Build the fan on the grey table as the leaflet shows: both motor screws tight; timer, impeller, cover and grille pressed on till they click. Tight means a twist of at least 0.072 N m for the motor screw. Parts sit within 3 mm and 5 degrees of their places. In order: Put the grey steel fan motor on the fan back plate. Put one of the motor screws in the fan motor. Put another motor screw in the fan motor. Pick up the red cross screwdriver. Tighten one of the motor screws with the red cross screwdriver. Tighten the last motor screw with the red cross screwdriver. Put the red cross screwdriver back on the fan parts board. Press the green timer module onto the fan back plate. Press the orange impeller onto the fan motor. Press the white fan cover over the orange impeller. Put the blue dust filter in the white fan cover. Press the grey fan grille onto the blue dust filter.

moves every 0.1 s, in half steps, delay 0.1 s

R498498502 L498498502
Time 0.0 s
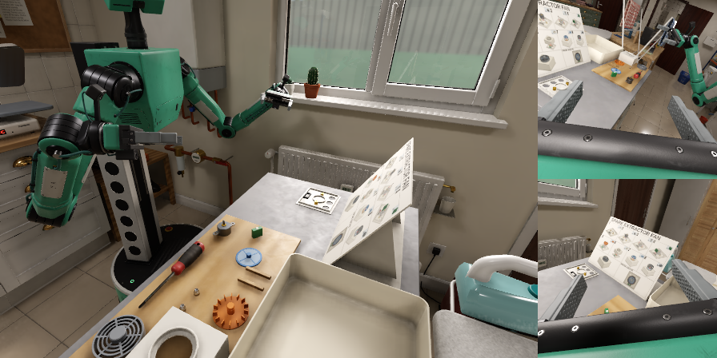C528 R454551389598507520521462410110e345614412 L510565541490506401402481509110e444616621

B504499494
B513497479
B524494462
B533491450
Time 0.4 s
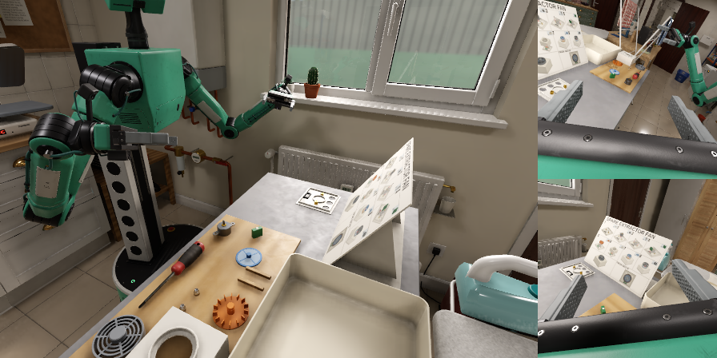C528 R450550384599507516517462409110e344614411 L513565534486506401403481513110e449616618

B536490446
B533490449
B525493461
B513496479
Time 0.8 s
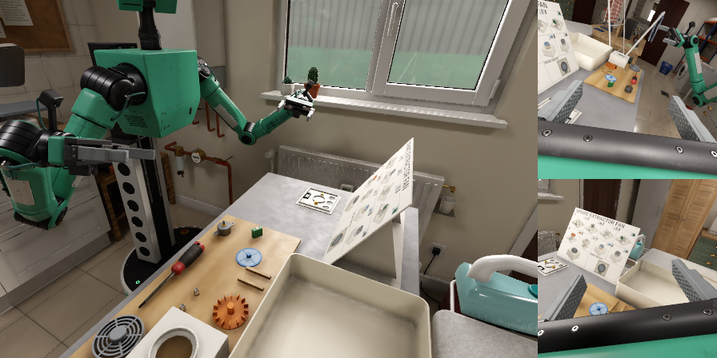C528 R442552364600507500503463407110e339614410 L526566502470506405406481528110e475616597

hold
hold
hold
hold
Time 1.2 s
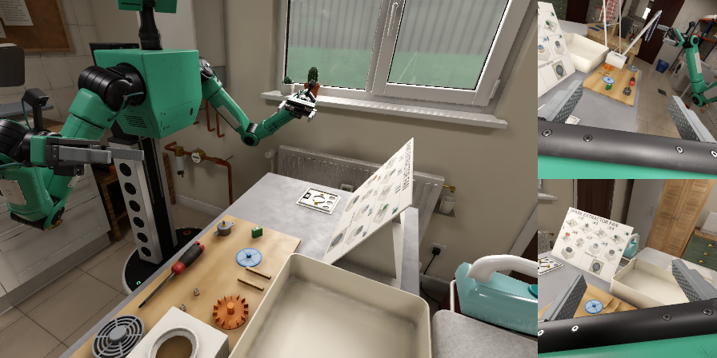C528 R438551363600507498501462407110e337614409 L526565499468506405407481530110e480616592

hold
hold
hold
R497496505
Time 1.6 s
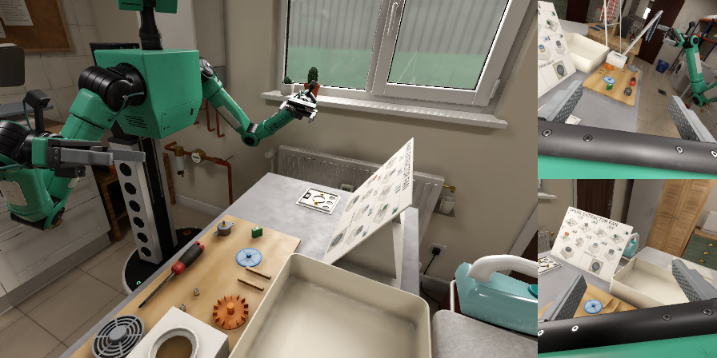C528 R439551363600507498501462407110e337614409 L526565499468506405407481530110e480616592

hold
hold
R500498502
R504496501498500498500
R510494501494502499500
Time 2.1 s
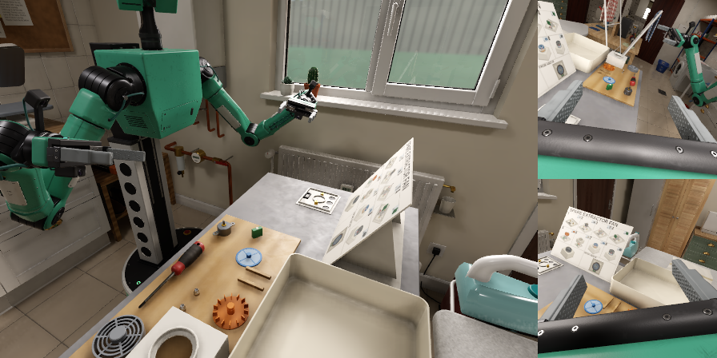C528 R439551363600507498501462407110e337614409 L527565499468506405407481530110e480616592

R518490499490502499500
R528488500486502498500
R536486499481504495500e514492482
R542482500477504495500e513490478
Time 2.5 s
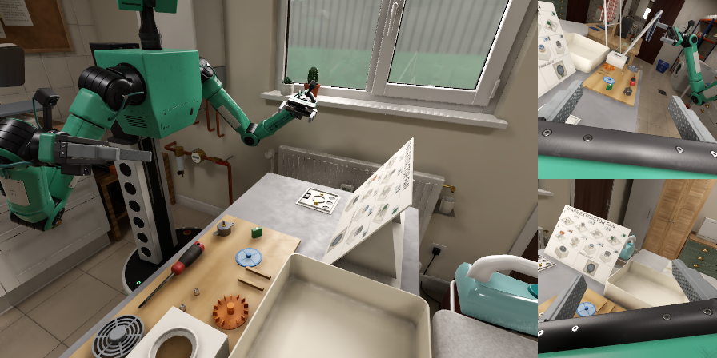C528 R444549362600505496499454411110e340613406 L526565499468506405407481530110e480616592

R547476501471504494500e518488471
R553474503467506493500e522488471
R559470506463506493500e525484466
R564466511458506492500e527480464
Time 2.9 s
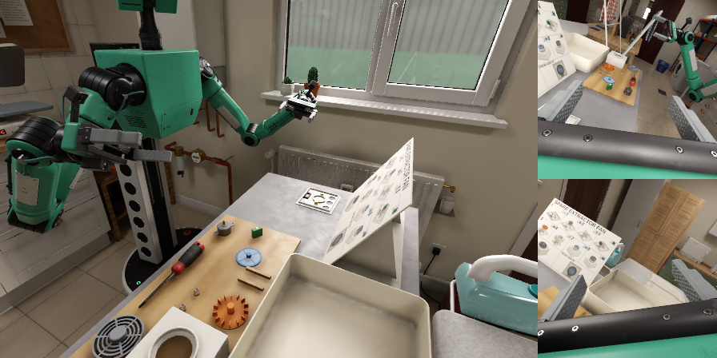C528 R456544362600499492493435424110e345610399 L526565499468506405407481530110e480616592

R565464517454506490500e525476462
R568466521452506491500e522470458
R570474524450506491500e516460455
R570488526449504493500e507450452
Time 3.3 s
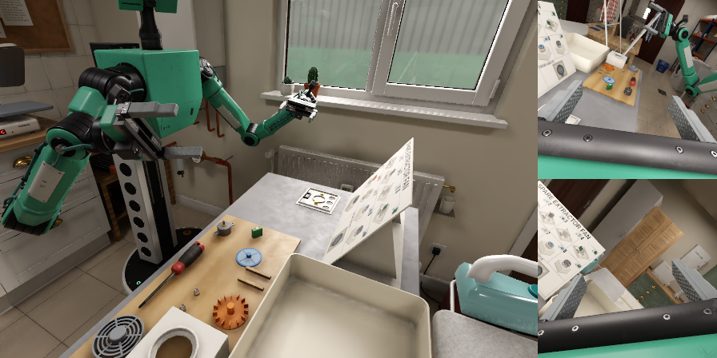C528 R469538364599490490486415448110e349606392 L526565499468506405407481530110e480616592

R569504530449502495500e501440449
R566516535445500496500e499434450
R560526540437498497500e503430451
R555534545427498498500e508432456
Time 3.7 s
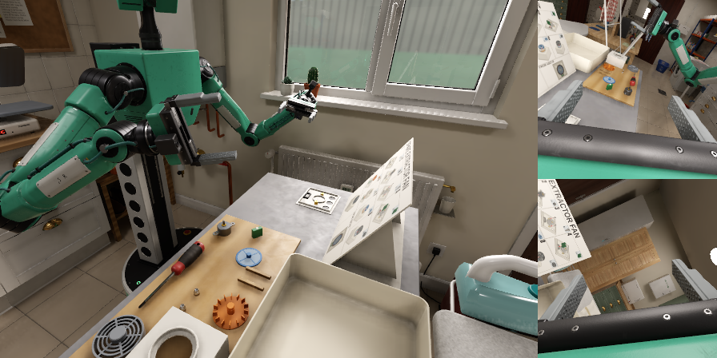C528 R487540372598482495481402493110e350589379 L526565499468506405407481530110e480616592

R549540546417500498500e515438462
R543544548404500496500e519442465
R535550549396496495500e519442467
R525560549392494495500e518440469
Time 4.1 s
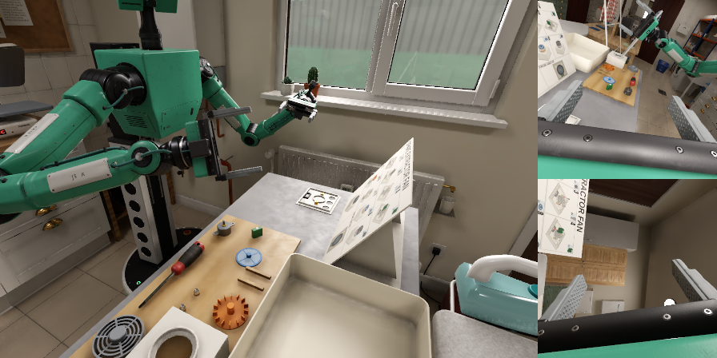C528 R497548380598480507479415548110e352580373 L526565499468506405407481530110e480616592

R513572549390490494500e514440472
R498584545390484492500e511440476
R484598541390478492500e507436479
R466608533392472491500e503434481
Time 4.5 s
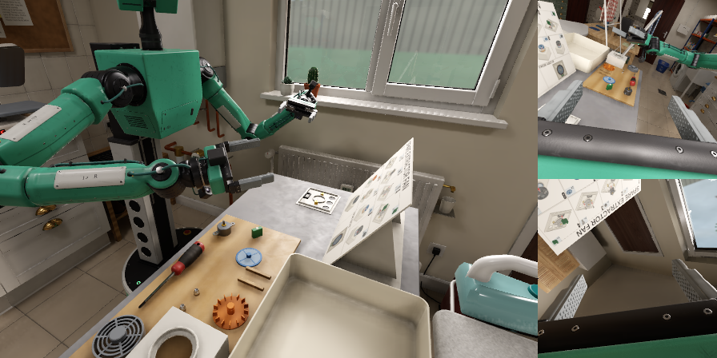C528 R500565390595489529470480593110e355568368 L527565499468506405407481530110e480616592

R450612531394464491500e502440486
R442596547403456488500e505452489
R445564568417450484500e511470492
R455538583431446484500e515488494
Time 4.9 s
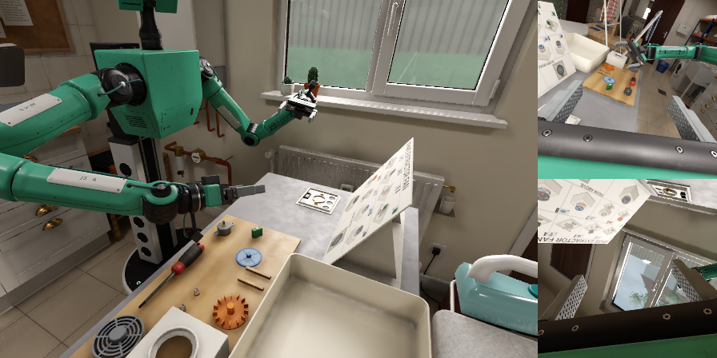C528 R489590400581517556446559560110e356554364 L526565499468506405407481530110e480616592

R460526589439446483500e521500495
R461526580443448482500e521500495
R459530565443448484500e526502496
R460532548443450484500e526502496
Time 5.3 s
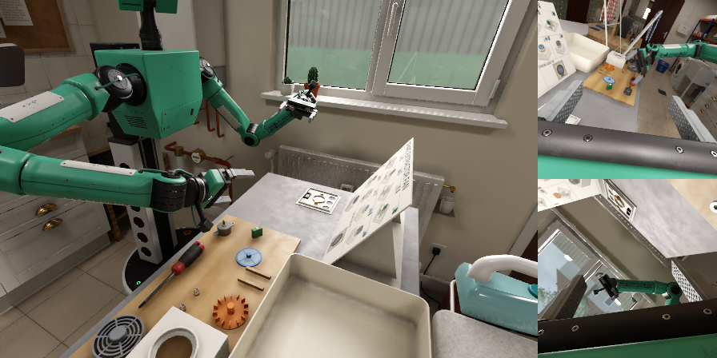C528 R480598417558539572443582502110e360553363 L527565499468506405407481530110e480616592

R462536534445454486500e521496495
R467534521445456486500e521492495
R471532508445458486500e524494497
R475530497448462487500e522494497
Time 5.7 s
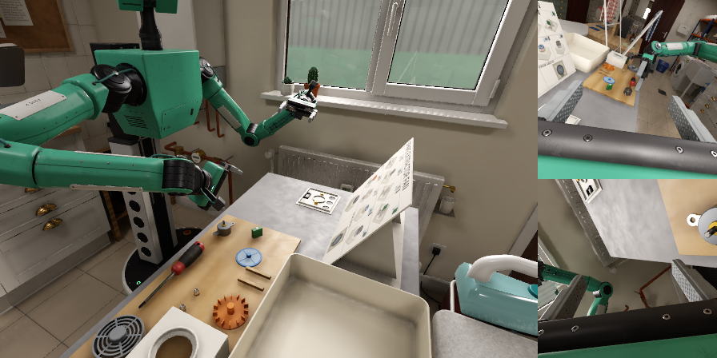C528 R472606423539564567461577449110e364551362 L526565499468506405407481530110e480616592

R480526489450466489500e520494497
R485522482452468489500e520490497
R491518477454472490500e516490496
R494512473456474492500e516490496
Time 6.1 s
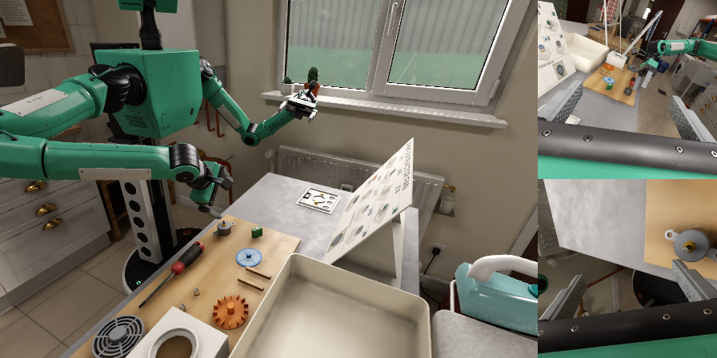C528 R469611420530581550482557420110e366550362 L526565499468506405407481530110e480616592

R496506470458478492500e514492498
R500500472462480491500e512494498
R502498473467482493500e514492498
R502496473469486494500e514490498
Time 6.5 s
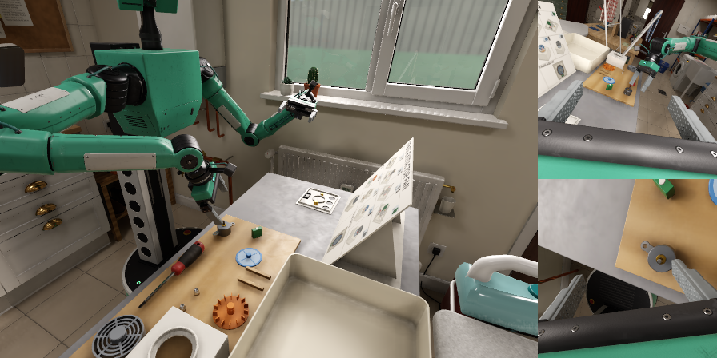C528 R468613412529592526503526403110e369547361 L526565499468506405407481530110e480616592

R503494477473488494500e510492499
R503494481479490495500e508494499
R504494483481492497500
R502494488485494496500
